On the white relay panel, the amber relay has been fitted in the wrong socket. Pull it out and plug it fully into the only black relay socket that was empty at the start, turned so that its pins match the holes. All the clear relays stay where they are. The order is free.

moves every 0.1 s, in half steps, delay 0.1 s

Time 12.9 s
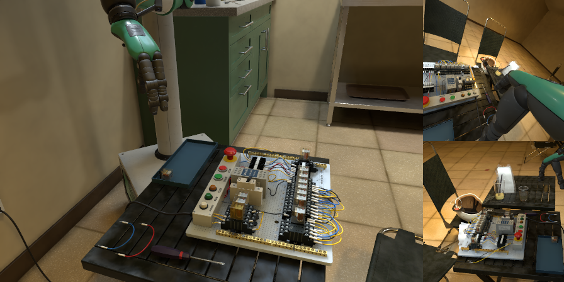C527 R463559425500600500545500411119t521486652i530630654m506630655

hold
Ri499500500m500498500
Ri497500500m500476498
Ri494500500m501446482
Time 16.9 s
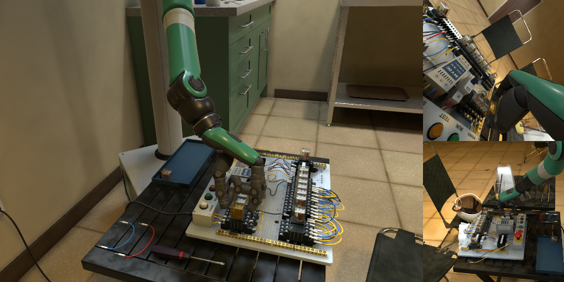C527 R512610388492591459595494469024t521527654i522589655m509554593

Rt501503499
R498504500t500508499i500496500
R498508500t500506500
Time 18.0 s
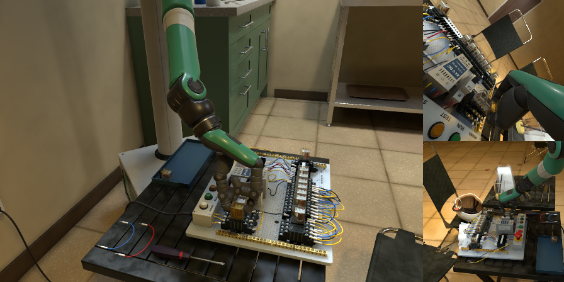C527 R512611388492591460595494469013t521534654i523580655m509554593

R497502508500502500500t505544482i507461482m500499496
R494506515500504500500t506548477i509456477m500500496
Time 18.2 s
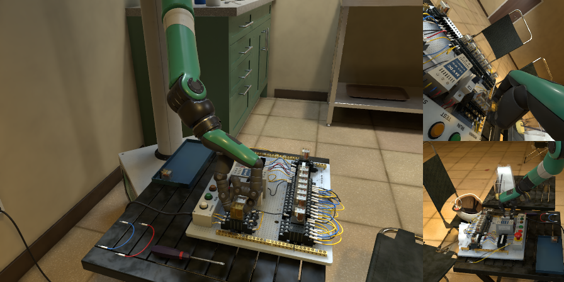C527 R512611388492591459595494469010t521536653i523579654m509554592

R489506525502506500500m500500496
R486506533502506500500t507545478m500500496
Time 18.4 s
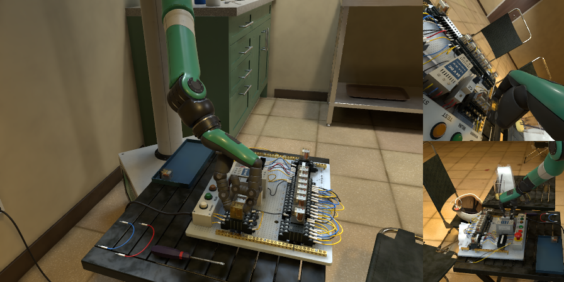C527 R511611389492591459594494467008t520539653i524580655m509554589

R486504539502508500500m500500496
R485504541502510500500m500500496
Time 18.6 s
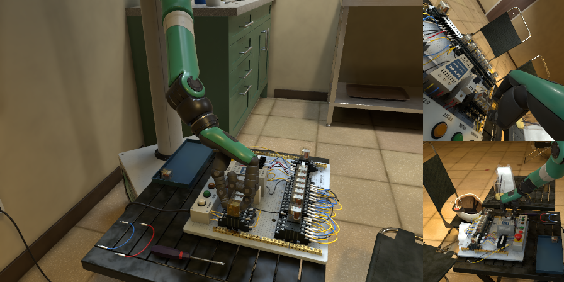C527 R510611392491591460593494464007t520539652i523580655m509554586

R485504543502508500500
R487504541502508502500i510454477m500500496
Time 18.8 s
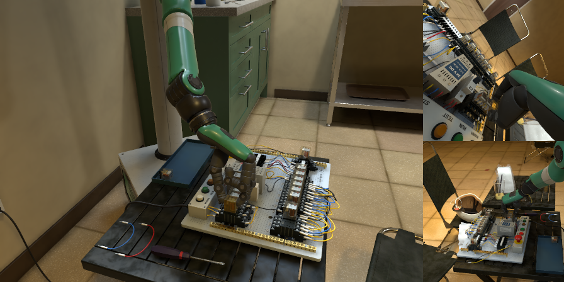C527 R508611395489591460592494461007t520539652i523580655m509554584

R488504539502508502500
R488504535502508500500
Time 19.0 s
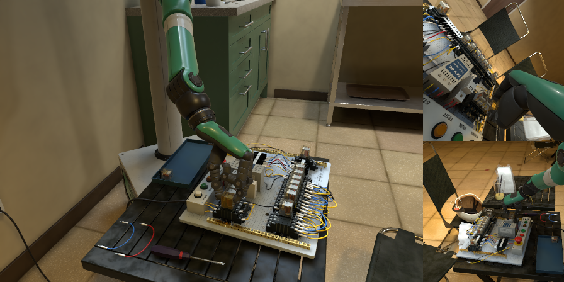C527 R507611399488591460590494458007t520540652i523580655m509554581

R489504531502506500500t508544479i509454477m500501498
R493504525502504500500
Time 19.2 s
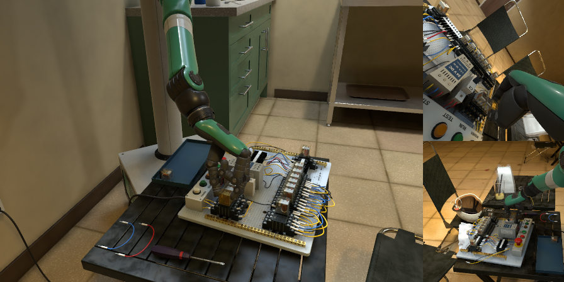C527 R506611401487591461589494456007t520540652i523580655m509554580

R496502516
R501500506502500502500
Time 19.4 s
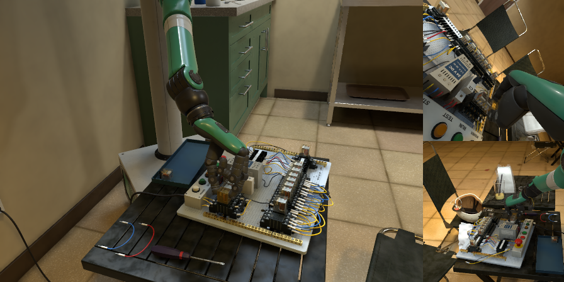C527 R505611403486591461589494454008t520539652i523580655m509555579

R506496499505498507500
R511494495507498513500
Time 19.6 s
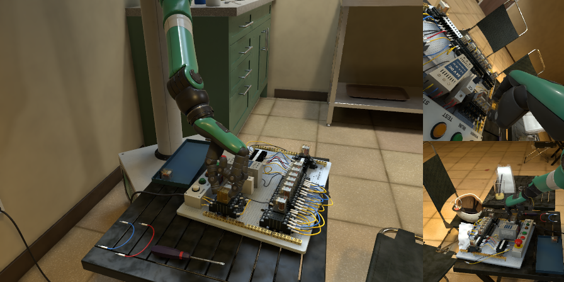C527 R505611403485591461589495454008t521539653i524580655m509555579

R513492495508498515500
R511492495509500513500
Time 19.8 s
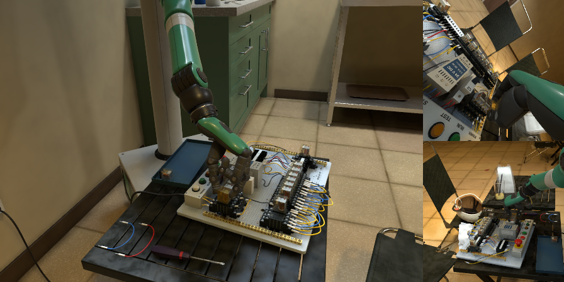C527 R505611403482591463589499454008t521539653i524580655m509555579

R507492495505500509500
R502492498500500502500
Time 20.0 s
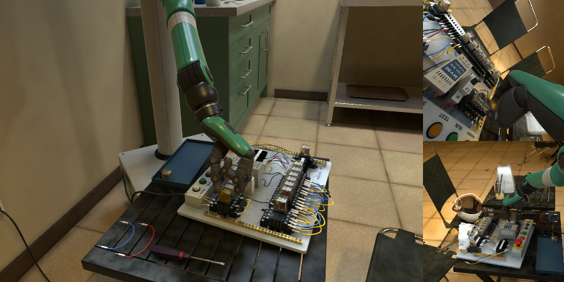C527 R506611402477591466589506455008t521539653i524580655m509555579

R498490500495500489500
R493496505492500481500
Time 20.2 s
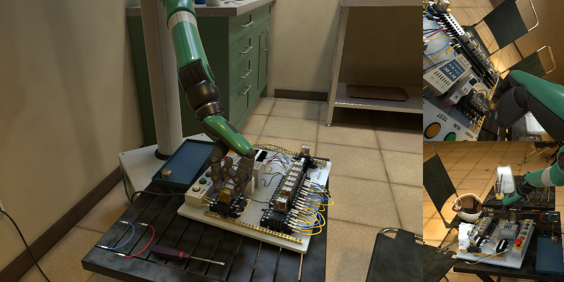C527 R506610402476591466589506455008t521539653i524580655m509555579

R491498505488500479500
R491500505490500481500
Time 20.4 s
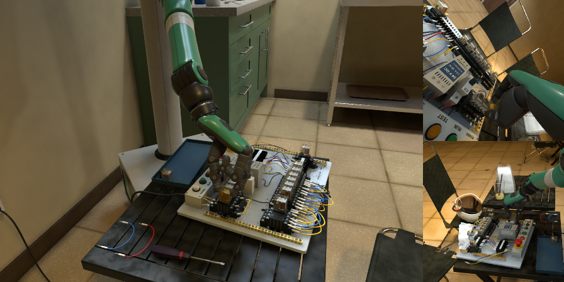C527 R506609402484591463589497454008t520539653i524580655m509555579

R494500501
R500500498500500502500
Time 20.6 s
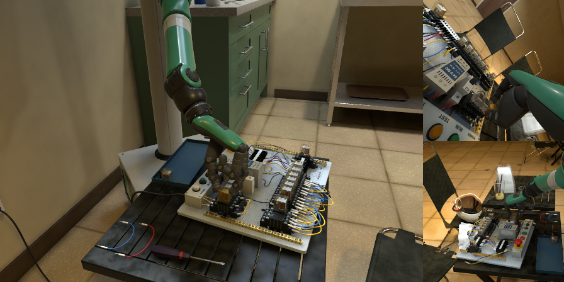C527 R505609403490591460588489454008t520539653i524580655m509555579

R502498500503498506500
R502496502503498506500
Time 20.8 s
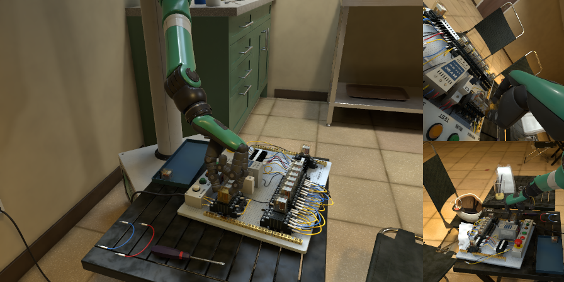C527 R505609403488591460589491455008t520539653i524580655m509555579

R502496502502500504500
hold
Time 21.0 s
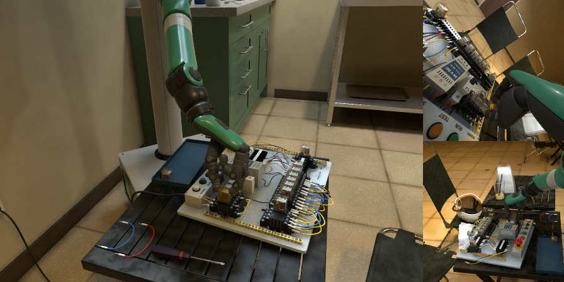C527 R505609403487591461589493455008t521539653i524580655m509555579

hold
Rt506535486i506464484
R498498500t502512497i502487497
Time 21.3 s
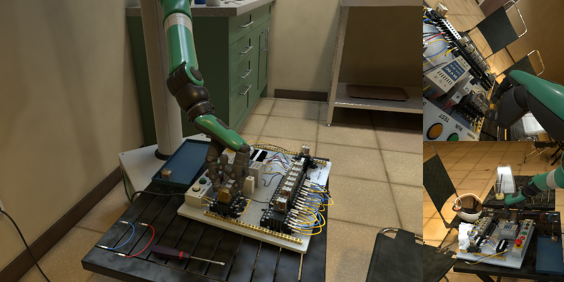C527 R505609403487591461589494455008t521539653i524580655m509555579

Rt500499500i500501500
R500500502500500502500t500499500
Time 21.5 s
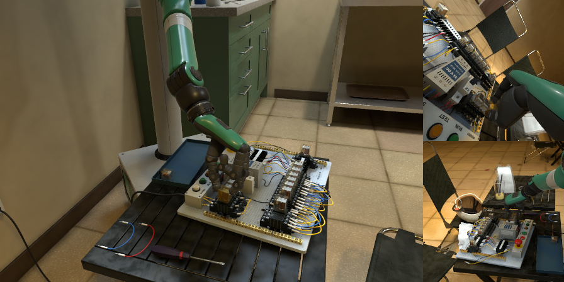C527 R505609403487591461589494455009t521538653i524580655m509555579

R500504502t500499500i500502500
R502506500t500499500i500501500
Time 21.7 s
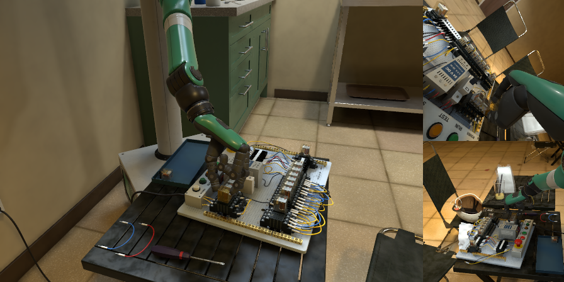C527 R505609403487591461589494455011t521537653i524582655m509555579

R502508500498500502500t500494500i499505500m500500502
R502510500t501488499i498509499m500499507
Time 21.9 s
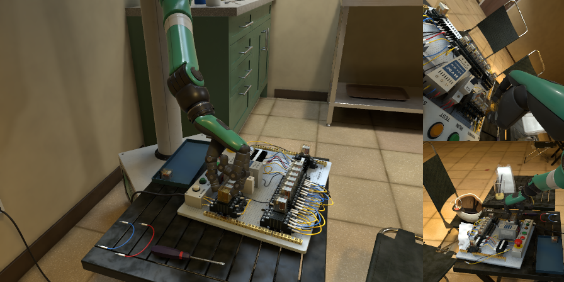C527 R505610403486591461589494455013t520536653i524583655m509555579

R502510500498498502500t501490500i498507500m500500507
R502506498t501495500i499502500m500500508
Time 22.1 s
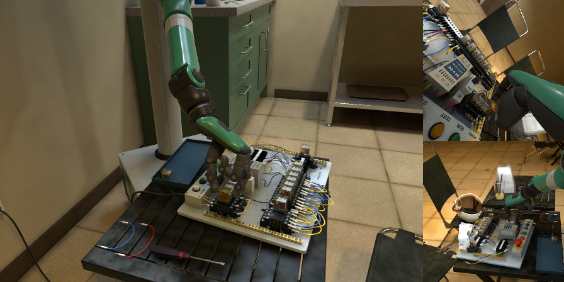C527 R505611403485590460589495455020t521531653i523588655m509555581

R502502500498500500500m500500507
Rm500499506
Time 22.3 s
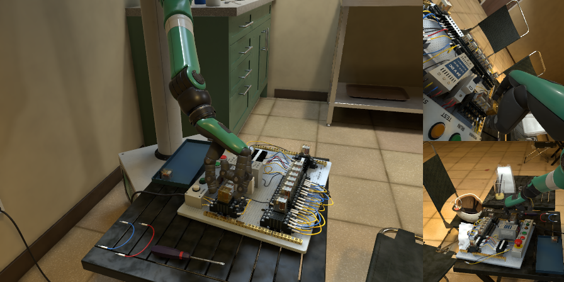C527 R506611403485590459589495456027t521526653i522591655m509555587

Rm500500503
Rm500500502
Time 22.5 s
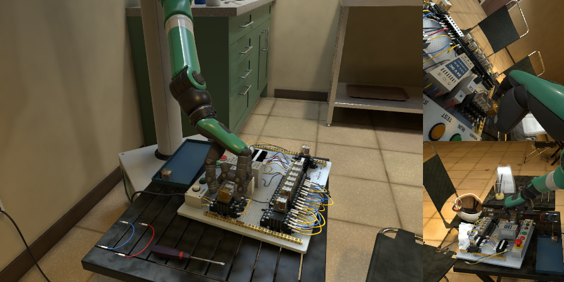C527 R506612403485590459589494455026t521526653i522590655m509554591

Rt500502500i500496500
R500500500502500504500t500504500i501494500
R502500500503500506500t500504500i501494500
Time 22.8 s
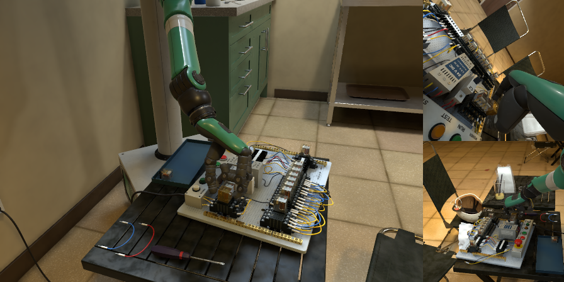C527 R506612403485590459589494455025t521526653i522589655m509554593

R502498498503500506500t500504500i501494500
R500498498503500506500t500503500i501495500
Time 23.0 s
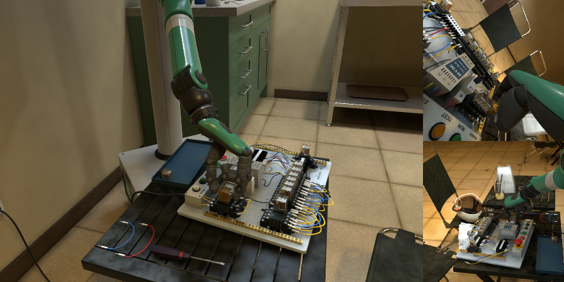C527 R506612403483590460589497455020t522529653i523585655m509554593

Rt500503500i501495500
R502498500502500502500t500503500i500499500
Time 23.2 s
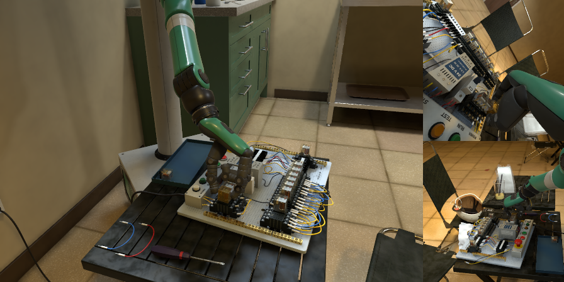C527 R506612403481590461590500455016t522531653i523582655m509554593

R500498500500500502500t500503500
Rt499504500
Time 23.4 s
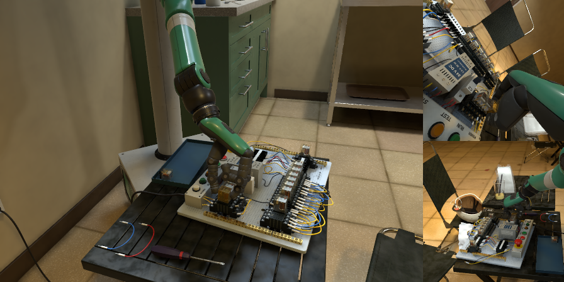C527 R506611403480590461590501455015t522533653i524581655m509554593

hold
R500500500t500501500
